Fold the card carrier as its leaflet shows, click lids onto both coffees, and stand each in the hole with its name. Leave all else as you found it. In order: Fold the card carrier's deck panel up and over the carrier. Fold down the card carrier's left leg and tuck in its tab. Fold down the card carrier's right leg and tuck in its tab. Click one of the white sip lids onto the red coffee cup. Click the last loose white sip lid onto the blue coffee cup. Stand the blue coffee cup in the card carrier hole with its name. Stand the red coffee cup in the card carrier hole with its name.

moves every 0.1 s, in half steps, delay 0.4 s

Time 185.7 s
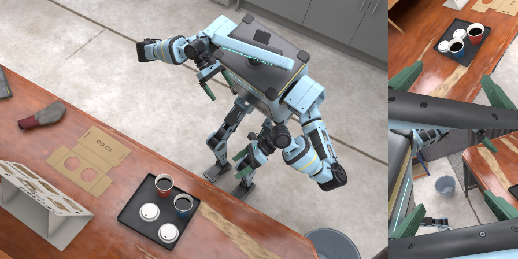C555 R556841540562556445435498424110e470852607 L567854455431567473505541591110e666861455

hold
R500496500 L500494500
R501484502e504494494 L500482500e498488501
R501466502498500501500e508482492 L500466500498500501500e498472505
R503452501e510468494 L501450502e498460505
R503446501e510458494 L501442502e495454504
R500446500e510456498 L503444501500500500500e498452505
R500454500499500503500e510460504 L500454500e503456507
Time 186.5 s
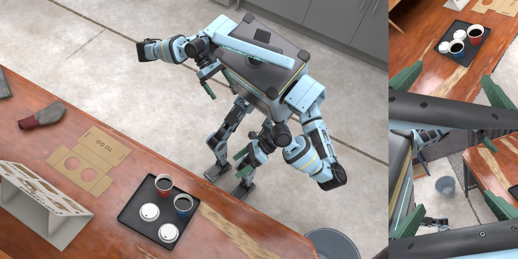C555 R556838540562556445435497424110e470851607 L567851455431567473505541591110e665860455

R501458502e510460509 L500456500e506456508
R501454502e511458511 L500452500499500503500e506454510
R500456500e512460512 L501456502e506456510
R500460500e513464514 L501462502e505458513
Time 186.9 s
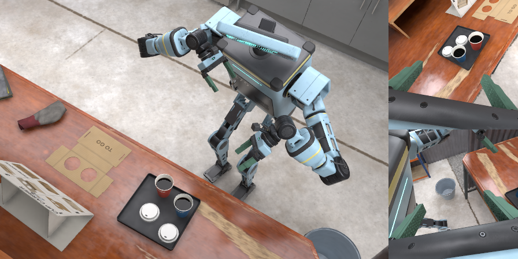C555 R557826540561556444435497424110e472843606 L567839456431567472505542591110e664850456

R499464498e517466519 L500466500e506456515
R499470498502500499500e519468525 L499472498501500497500e510456518
R497480497e521478528 L499484498e510462520
R497496497503500497500e514496518 L497502499503500497500
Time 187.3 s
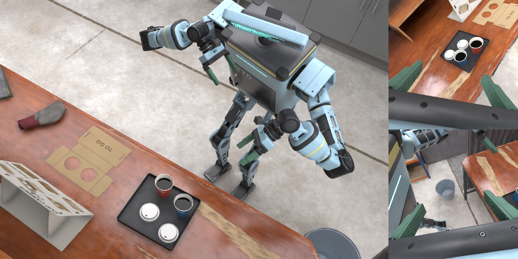C555 R557817541561556444435495424110e475834608 L567829456430566472504543590110e665840458

Re504506505 L497512499
hold
R500494500
hold
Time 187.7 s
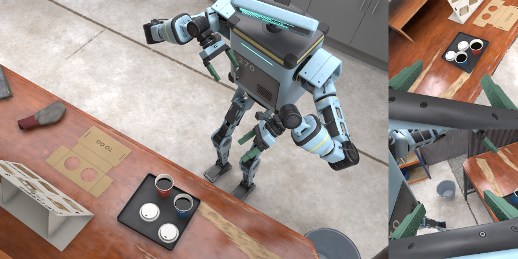C555 R557811540561556444435496424110e479827612 L567823455431567473505542591110e667831461

hold
L498498501
L495498504501504502500
L490500513503508503500
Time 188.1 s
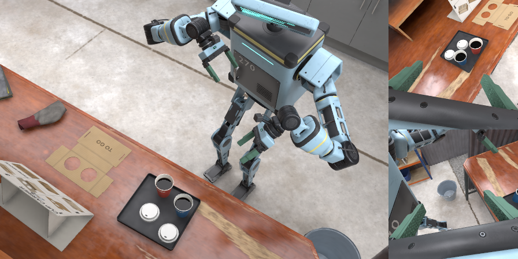C555 R556812540562556445435498424110e479828613 L566825455431568473505541591110e667831462

L485500521504512505500
L478500531505516507500e496502502
L473500539506522508500e498502501
L469496545509526511500e496506500
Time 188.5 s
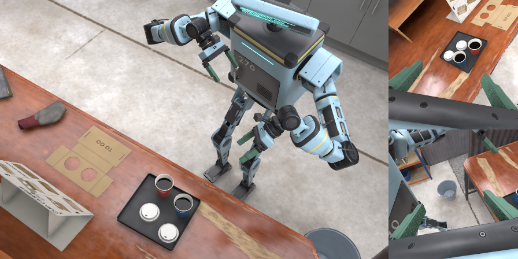C555 R556812540562556445435498424110e479828613 L566825456430567475507541591110e667831462

L466496553511528515500e492510501
L465490560512530519500e492510501
L465486567515532520500e490512502
L466480569516534523500e488514503
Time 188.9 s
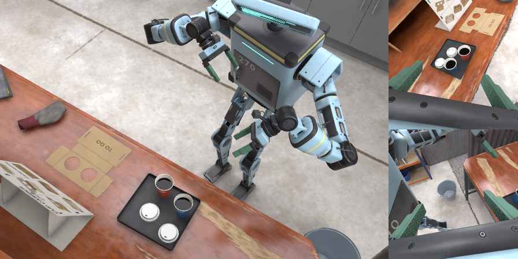C555 R556812540562556445435498424110e480828613 L561825463424564488517537591110e666832462

L466468569519532529500e488514503
L468464568522530532500e488516503
L471456566526528535500e486516504
L475446558527524539500e487516505
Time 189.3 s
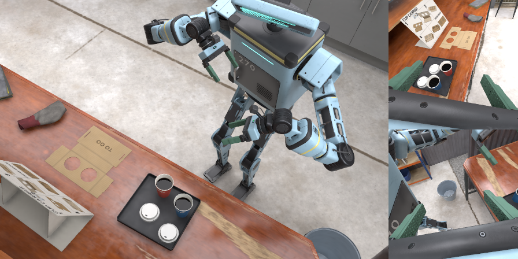C555 R556812540562556445435498424110e479828613 L553823477416553512533531589110e664835462

L477440549530520540500e485518506
L480436535532514541500e485520506
L481434521537506541500e485520506
L483436507538500538500e485520506
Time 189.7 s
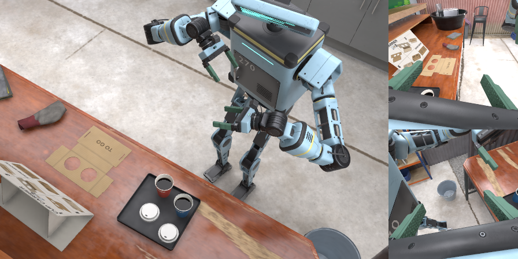C555 R556812540562556445435498424110e479828613 L546814491412527538545526586110e661838463

L484440492539494536500e484520509
L484448477539488531500e484518509
L482460467541482526500e483518507
L480476457541476520500
